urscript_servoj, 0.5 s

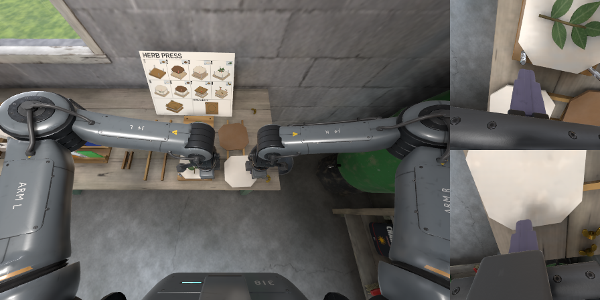R joints 94 28 -117 117 -66 -8 84, 375 -127 65, 0 -1 -100, 100 4 0, 0. L joints 94 20 -110 115 -72 -5 96, 368 63 95, 1 0 -100, 100 4 1, 0. Torso joints 480. Base. Head 0 69. Camera 216 0 728, 37 0 -93, 0 -100 0
servoj([1.6352, 0.4929, -2.0373, 2.0342, -1.1597, -0.1370, 1.4596]) # right
rq_move(255) # right
servoj([1.6344, 0.3461, -1.9178, 2.0127, -1.2481, -0.0879, 1.6825]) # left
rq_move(255) # left
set_torso([0.480])
set_base([0.000, 0.000, 0.0000])
set_head([0.0004, 1.1971])

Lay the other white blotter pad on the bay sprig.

servoj([1.6357, 0.5013, -2.0365, 2.0381, -1.1543, -0.1377, 1.4547]) # right
servoj([1.6344, 0.3439, -1.9176, 2.0103, -1.2493, -0.0862, 1.6825]) # left
set_base([0.018, -0.043, -0.0010])
set_head([-0.0027, 1.1961])
